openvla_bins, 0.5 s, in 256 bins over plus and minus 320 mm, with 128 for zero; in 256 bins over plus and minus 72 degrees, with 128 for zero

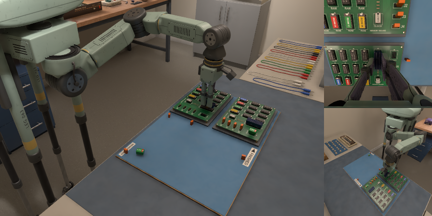R 177 -31 962, -1 82 57, -57 46 -68, 18. Base. Camera 585, 1 -83 -56

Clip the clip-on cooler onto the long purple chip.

128 130 130 128 128 128 0 128 128 128
